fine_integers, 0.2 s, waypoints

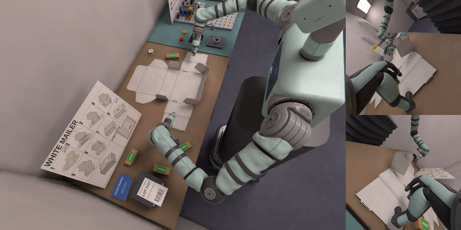R 475 -293 44, 9 17 -98, -4 99 17, 30, tips 13 10 91, 13 68 92, 5 37 62. L 454 204 44, 11 -17 -98, -4 98 -17, 30, tips 13 -10 91, 13 -68 92, 5 -36 63. Base. Camera 228 515 896, 25 -38 -89, -93 -34 -12
47501,-29267,4367,-571,30403,2571,2988,1293,1002,9067,1285,6844,9166,525,3656,6248,45410,20357,4363,-777,30258,-2624,2979,1295,-999,9067,1278,-6844,9170,500,-3633,6267,0,0,0

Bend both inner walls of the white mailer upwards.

47233,-29670,2334,-738,30649,2397,2952,1372,1043,9024,1260,6859,9238,526,3671,6318,45051,20748,2227,-564,30634,-2468,2948,1323,-1063,9038,1262,-6847,9163,501,-3692,6312,-36,11,0
